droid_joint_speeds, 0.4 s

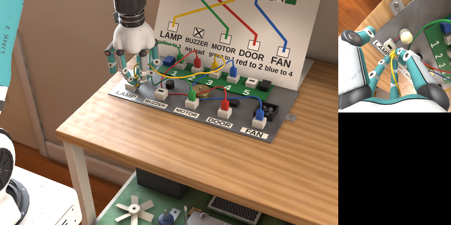R joints -6 33 98 0 49 96, 613 54 870, 0 -1 -100, 0 -100 1, 55, tips 0 -73 147, 14 -5 151, 10 13 147, -10 13 147, -15 -5 151. Torso joints 613. Base. Camera -264 -532 1583, 68 39 -62, 47 -88 -4

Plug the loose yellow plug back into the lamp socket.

[-0.01, 0.02, 0.00, 0.00, -0.02, 0.01, 0.65, 0.000, 0.000, 0.000, 0.000, 0.000, 0.000, 0.000, 0.000, 0.000, 0.000, 0.000, 0.000, 0.000, 0.000, 0.000, 0.000, 0.000, 0.000, 0.000]
